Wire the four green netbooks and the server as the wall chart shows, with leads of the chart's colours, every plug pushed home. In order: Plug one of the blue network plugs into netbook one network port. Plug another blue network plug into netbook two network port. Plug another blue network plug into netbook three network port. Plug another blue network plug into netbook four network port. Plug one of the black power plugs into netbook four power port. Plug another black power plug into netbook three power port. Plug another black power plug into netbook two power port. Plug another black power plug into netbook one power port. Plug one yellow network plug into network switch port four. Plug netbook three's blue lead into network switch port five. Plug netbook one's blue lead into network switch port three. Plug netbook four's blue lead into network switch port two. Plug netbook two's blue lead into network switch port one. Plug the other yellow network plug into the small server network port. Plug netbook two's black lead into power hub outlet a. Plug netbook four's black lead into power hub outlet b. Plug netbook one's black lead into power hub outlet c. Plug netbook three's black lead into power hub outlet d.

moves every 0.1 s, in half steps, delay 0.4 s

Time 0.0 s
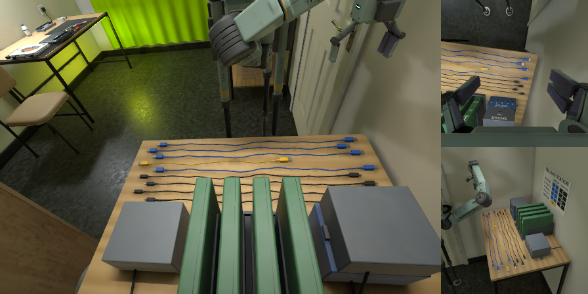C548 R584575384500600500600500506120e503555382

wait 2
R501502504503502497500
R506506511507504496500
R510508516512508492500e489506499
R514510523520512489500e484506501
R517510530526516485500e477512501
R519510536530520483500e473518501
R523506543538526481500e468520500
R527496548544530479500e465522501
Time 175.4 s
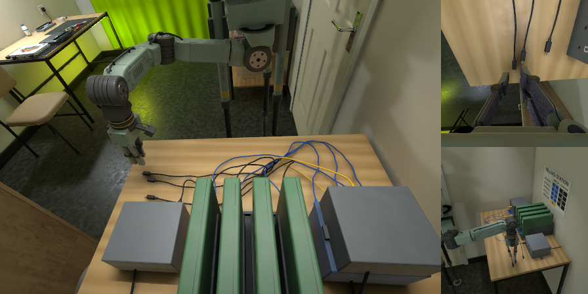C548 R422624354488599501485499401021e439578442

R499566504500496500500
R499558503
R501542502
R500528500
R500518500
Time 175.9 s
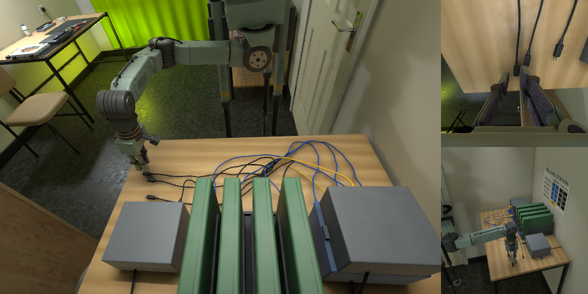C548 R422636356488599502487500401021e438582444

R500512500
hold
hold
hold
R502502499
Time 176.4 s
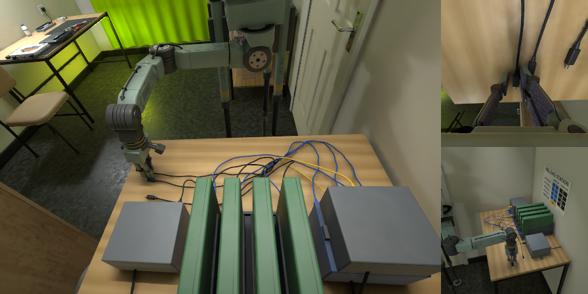C548 R422645356488599502488500401021e437588445

R504500501
hold
R502502499
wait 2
R500502500500500500479
hold
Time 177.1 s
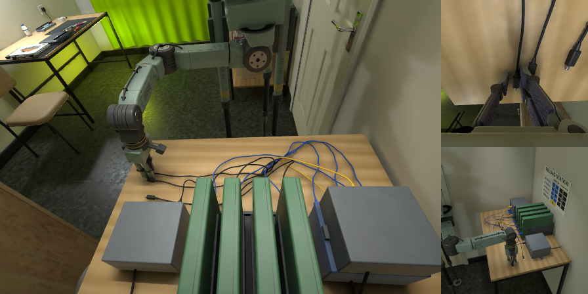C548 R422645356488599502488500401021e437589445

hold
hold
hold
hold
hold
hold
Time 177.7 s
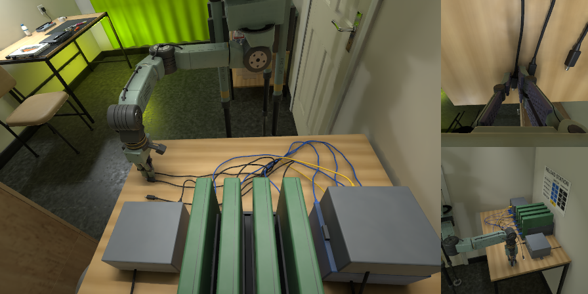C548 R422645356488599502488500401013e437589445

R502492499
R502476499
R508464493500488500500e504476499
R518462485500470500500
R525472479500456500500
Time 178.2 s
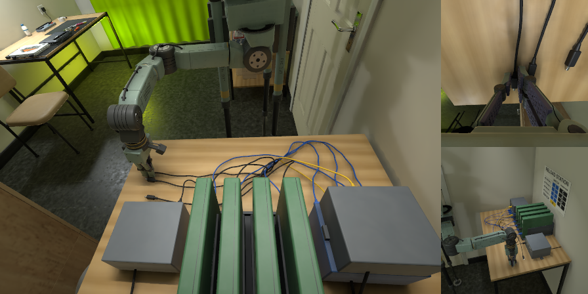C548 R422645356488599502488500401012e437589445

R528484476500450500500
R528492476500446500500
R528494476500446500500e502496489
R528496476500448500500
R530496475500446500500
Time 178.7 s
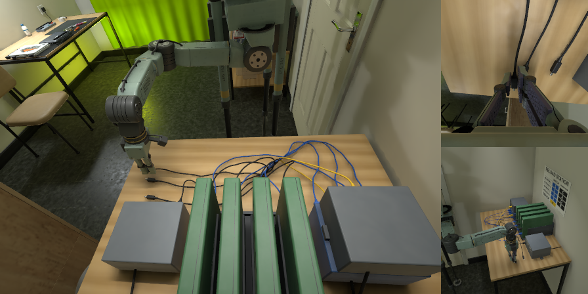C548 R426637353488599499511500401012e437585444

R530498475500446500500
R528498476500446500500
R528498476499448498500e502502489
R528500476499448498500
R530500475500446500500
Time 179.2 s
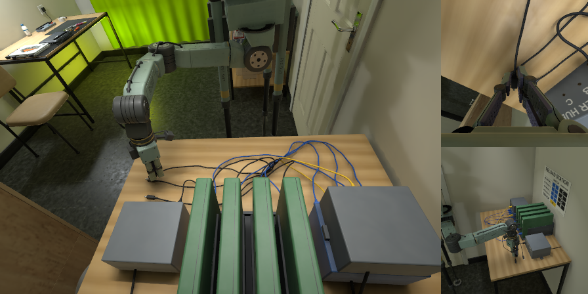C548 R434636346490599494557501418012e438585440

R530500475498446501500
R530500475498448501500
R528500476500450500500e506502479
R523502473500456500500e507500472
R516502471500466500500e508502474
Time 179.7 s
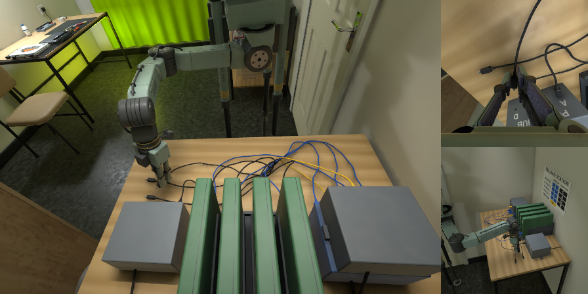C548 R441636340494599490589500454012e439587436

R512502473500476500500
R506502475
R502502480
R500502487
R500502494
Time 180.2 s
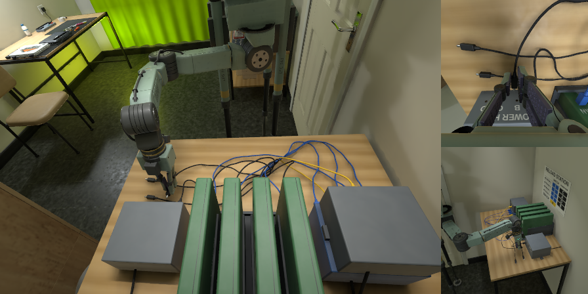C548 R447636333499599488600500491012e440588430

hold
hold
hold
R499500496
R497500492500498500500
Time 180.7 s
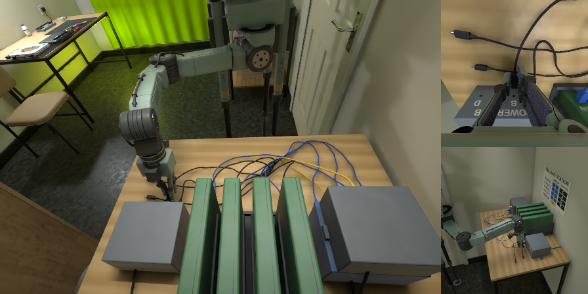C548 R448637329499599488600500494012e442589426

R499500490
R500500487
R500500487
R499500490
R499500490
R499500490
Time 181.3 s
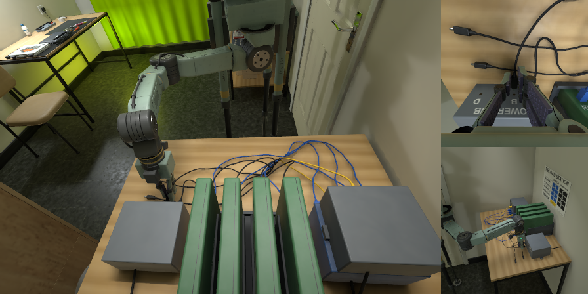C548 R447637327499599488600500495012e442589424

R499500490
R499500490
R499500490
R498500488
R499500485
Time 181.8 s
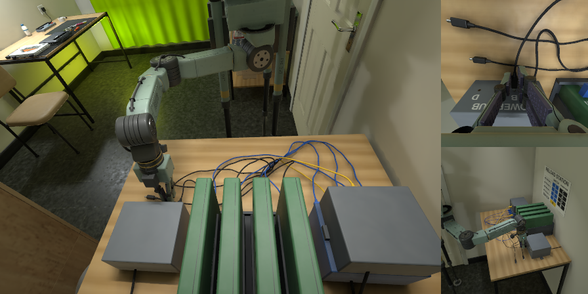C548 R447637325499599488600500495012e443589421

R499500484
R498502482
R499502484
hold
hold
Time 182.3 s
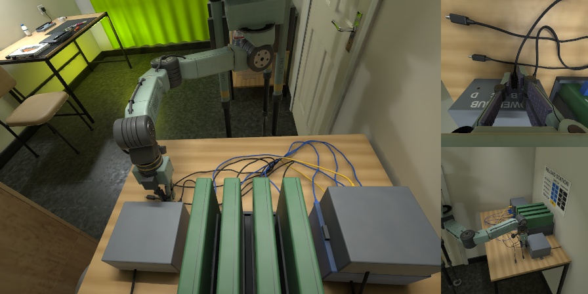C548 R447637323499599490600500495012e444589419

R499500496
R501500502
R501500502e496494512
R501500502
hold
hold
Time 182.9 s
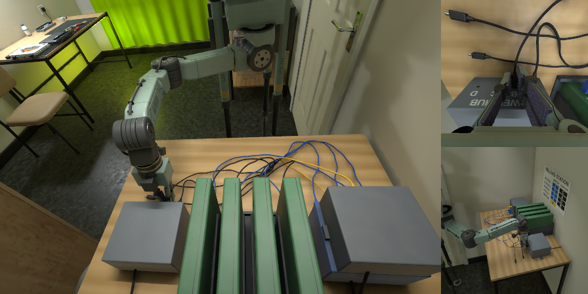C548 R447637322499599489600500495012e445589418

R501500502500500500510
R501500502500500500509
hold
hold
hold
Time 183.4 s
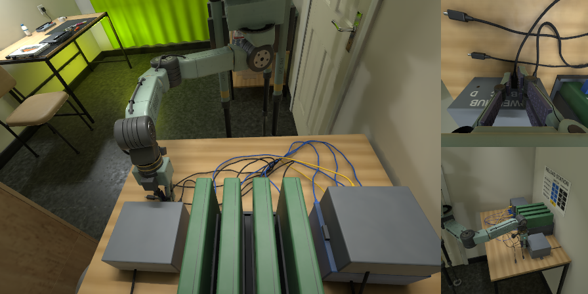C548 R447637322499599488600500495012e444589419

hold
R499492503
R500476506
R497458522500510500500
R493444549500526500500
R488446559500542500500e485468549
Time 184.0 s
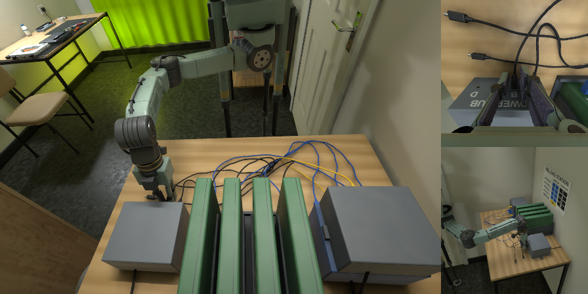C548 R447637323499599488600500495021e444589420

R486460551500550500500e489468544
R483478531502554499500e496476527
R482490515501554497500e501484508
R480494505501556497500e504488499
R482496502500554500500e504490494
